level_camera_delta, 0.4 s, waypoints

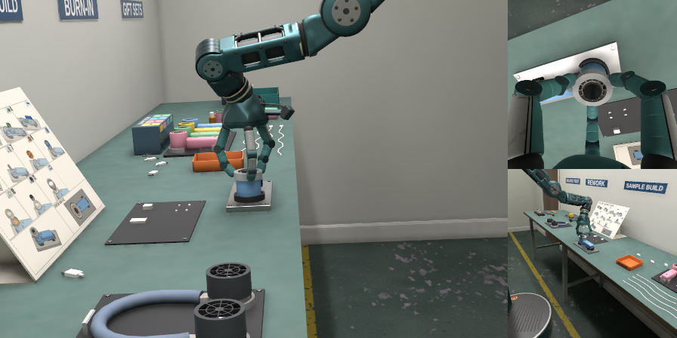R -30 307 1385, 0 100 0, -76 0 -65, 52, tips 0 -34 151, 30 17 152, -29 17 151. Base. Camera 379, -1 21 98, 100 5 0

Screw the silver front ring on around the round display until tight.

R500500500500494500485t500513496i481490493m518492494 B500500500
